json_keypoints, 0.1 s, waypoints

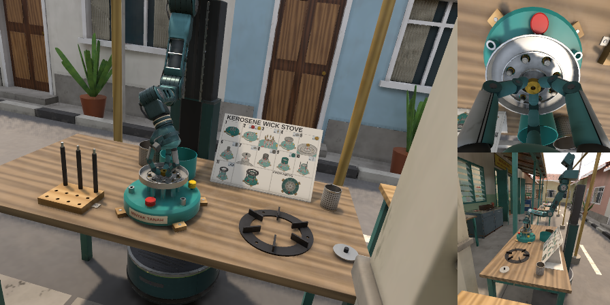R 472 162 137, -1 -1 -100, -29 -96 1, 20, tips 0 -19 151, 16 9 151, -15 9 152. Base. Camera 1309 621 595, -89 -26 -36, -32 94 12
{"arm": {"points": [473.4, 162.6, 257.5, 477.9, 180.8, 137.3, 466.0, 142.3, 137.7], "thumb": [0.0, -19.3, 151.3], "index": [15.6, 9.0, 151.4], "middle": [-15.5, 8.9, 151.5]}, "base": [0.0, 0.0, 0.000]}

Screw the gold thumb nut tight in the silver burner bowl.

{"arm": {"points": [473.0, 162.8, 259.4, 481.7, 171.6, 139.3, 462.8, 153.1, 139.5], "thumb": [0.0, -9.3, 146.8], "index": [3.2, 1.5, 144.4], "middle": [-3.0, 1.4, 144.5]}}
